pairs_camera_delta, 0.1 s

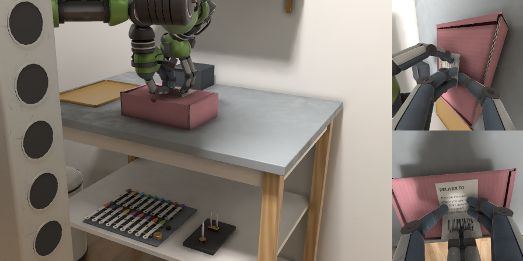R -57 -124 1306, 0 93 37, 86 19 -47, 34, tips 0 -26 145, 12 25 146, -12 25 146. L -81 -119 1258, 35 50 79, -40 85 -35, 0, tips 0 7 146, 12 -7 147, -12 -7 145. Base. Camera 1170, 2 -94 -34

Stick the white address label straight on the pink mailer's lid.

R: position x=+0 y=+8 z=+2 rotation rx=-0.2 ry=-0.1 rz=+0.1 grip=+1 thumb thumb_x=+0 thumb_y=-1 thumb_z=+0 index index_x=+0 index_y=+1 index_z=+0 middle middle_x=+0 middle_y=+1 middle_z=+0 | L: position x=+0 y=+0 z=+1 thumb thumb_x=+0 thumb_y=-6 thumb_z=-3 index index_x=+0 index_y=+7 index_z=-3 middle middle_x=+0 middle_y=+4 middle_z=-2 | base forward=+0 left=+0 turn_left=+0.0
